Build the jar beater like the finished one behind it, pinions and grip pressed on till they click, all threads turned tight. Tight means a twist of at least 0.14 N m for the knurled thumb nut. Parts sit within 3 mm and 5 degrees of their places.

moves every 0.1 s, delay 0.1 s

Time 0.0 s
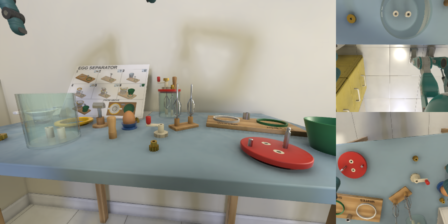C511 R513466298500600500401500517126t500425646i512574647m488574647e584421279 L418474312499600499599500484126t500575645i512426647m488426647e370446265 E509511

hold
R500497500e499505506 L500497500
R500489499501500500500e498511513 L500489499501500500500e500492499
R500480499e495510515 L500480499e500488501
R500474499e492505513 L500474499e501489507
R499476499e493498508 L500476500e500489506
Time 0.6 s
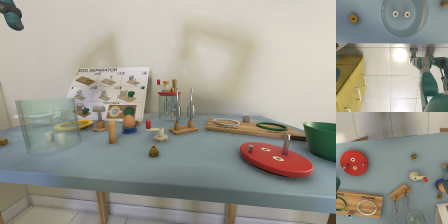C511 R513464297500600501401500517126t500425646i512574647m488574647e583429283 L417472311499600500599501484126t500575645i512426647m488426647e370448264 E509511

R500481500e494495505 L499481500500500500500e500488504
R500482500e495494503 L500482499e500486502
R500483500e494495502 L500483500e500484501
R500489501e496498502 L500489501499500500500e500481498
R500498502499500500500e497505503 L501498502e499487497
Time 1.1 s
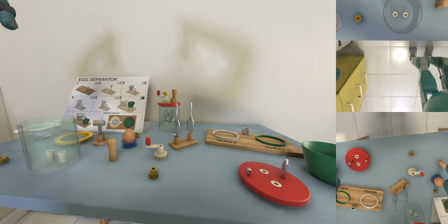C511 R513465295500600501401500517126t500425646i512574647m488574647e579439284 L417474310499600500599501484126t500575645i512426647m488426647e370453265 E509511

R500503502e498508503 L501503502499500500500e500495499
Le500502501
R500499500
hold
hold
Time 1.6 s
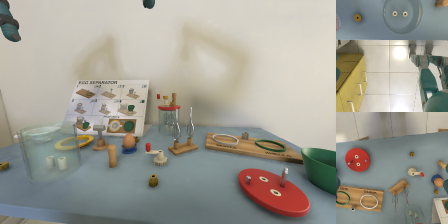C511 R513469295500600500401500517126t500425646i512574647m488574647e578444285 L417478310499600499599500484126t500575645i512426647m488426647e370453264 E509511

B501503502
B503509506
B505515510
B507520514
B508525518
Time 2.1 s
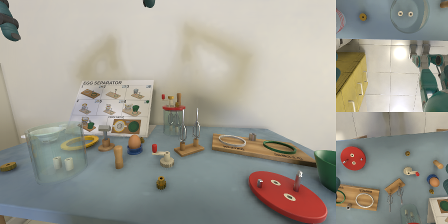C511 R513469295500600500401500517126t500425646i512574647m488574647e580444284 L417477310499600499599501484126t500575645i512426647m488426647e371453264 E509511

B510530521
B511533522
B511534523
B511535524
B511535524
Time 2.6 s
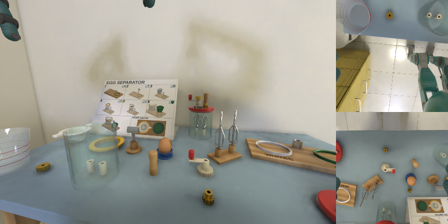C511 R513469295500600500401500517126t500425646i512574647m488574647e581444283 L417477310499600499599500484126t500575645i512426647m488426647e372453264 E509511

B511533523
B510531522
R501500500 B509528520
B508524517
B507518513
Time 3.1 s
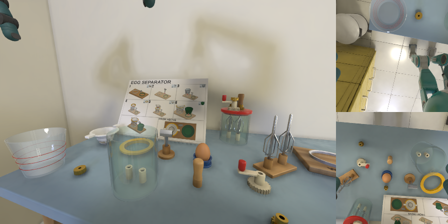C511 R513469295500600500401500517126t500425646i512574647m488574647e580444283 L417477310500600499599500484126t500575645i512426647m488426647e372453264 E509511

B504512508
B502507504
hold
hold
hold
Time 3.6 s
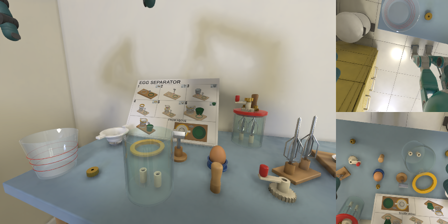C511 R513469295500600500401500517126t500425646i512574647m488574647e578444285 L417477310499600499599500484126t500575645i512426647m488426647e370453264 E509511

hold
hold
hold
hold
hold
E492506
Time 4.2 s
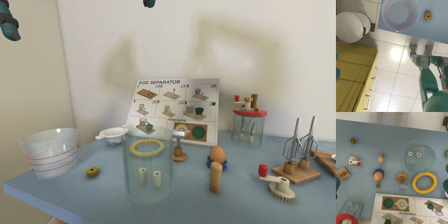C511 R513469295500600500401500517126t500425646i512574647m488574647e578444284 L417477310499600499599500484126t500575645i512426647m488426647e370453264 E509511

E472522
E449540
E440547
E453536
hold
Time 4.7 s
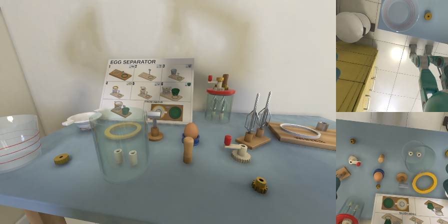C520 R499466296500600500400500497126t500425646i512574647m488574647e566441298 L403474292500600499600500503126t500575645i512426647m488426647e366450237 E497520

hold
hold
hold
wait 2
R509506507499493499500t500502500i500498500m500498500e511498499
R519514514498486498500t500511500i500489500m500489500e523495497
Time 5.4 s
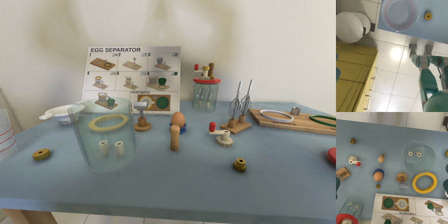C522 R495465296500600500400500491126t500425646i512574647m488574647e561440302 L399473286500600499600500510126t500575645i512426647m488426647e365449229 E494522

R530521522497479497500t500512500i500488500m500488500e533495495
R537525527497473495500t500510499i500489499m500489499e537493492
R541529530497470494500t500507499i500490499m500490499e536492490
R541529530497469494500t500506500i500489500m500489500e532490488
R541530530498468494500t500506500i500488500m500488500e527498492
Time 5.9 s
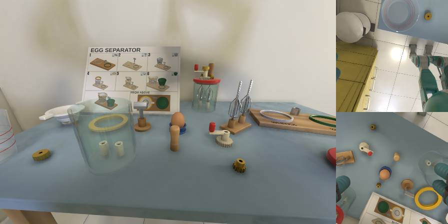C522 R515478309510599496416506446099t500440645i512556646m488556646e582436297 L399473286500600499600500510126t500575645i512426647m488426647e365449229 E494522

R541529530500468493500t500506500i500487500m500487500e524501493
R542532530500468493500t500508500i500488500m500488500e522508494
R542528530501468494500t500508500i500488500m500488500e524510494
R541529528502470493500t500509500i500488500m500488500
R537524527503472494500t500509500i500488500m500488500
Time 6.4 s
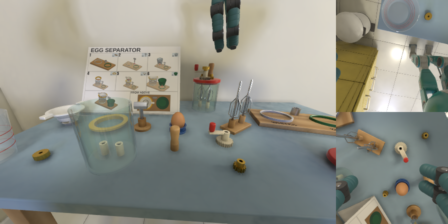C522 R536493324521598503456512411073t500450646i512540647m488540647e592439294 L399473286500600499600500509126t500575645i512426647m488426647e365449229 E494522

R530521521502477495500t500509500i500488500m500488500
R521515515502483497500t500509500i500488500m500488500
R510508508501491498500t500512500i500495500m500495500
R503502502t500512500i500495500m500495500
R500500500t500512500i500496500m500496500
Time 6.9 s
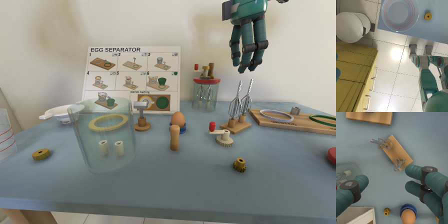C522 R550502334525596515492517402043t500464646i512523647m488523647e601444291 L399473286500600499600500510126t500575645i512426647m488426647e365449229 E494522

Rt500506500i500499500m500499500
Rt500504499i500495499m500495499
Rt500502500i500499500m500499500
R499503500t500510500i500495500m500495500
R499511500i500496500m500496500
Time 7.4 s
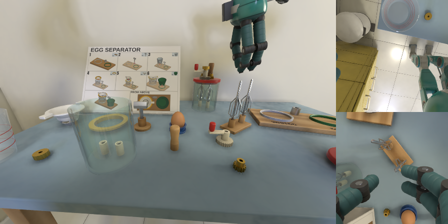C522 R550502334525596515492517402026t500476645i512519646m488519646e601444291 L399473286500600499600500510126t500575645i512426647m488426647e365449229 E494522

R500518500500500501500t500505500i500495500m500495500
R500519501t500502500i500499500m500499500
R500518501t500505498i500496499m500496499
R500516500t500501500i500499500m500499500
R500514499t500505498i500496499m500496499e499502501
